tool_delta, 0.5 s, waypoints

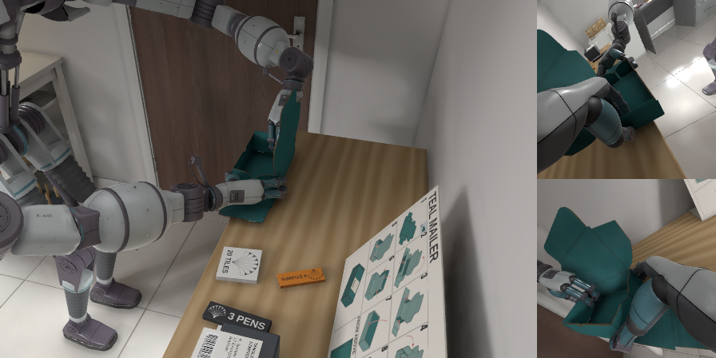R -24 759 1003, 23 35 91, 97 1 -25, 119, tips 20 -16 149, 30 137 148, 6 136 150. L 44 751 1180, 0 100 0, 26 0 97, 27, tips 22 -37 152, 30 -84 154, 6 -85 154. Base. Camera 1593, 1 60 80, 100 -2 0

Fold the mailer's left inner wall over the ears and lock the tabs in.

R500500499500500500498t498507501i499489503m500494502 L500501497500500500497t500500500i500503499m500501499 B500500500
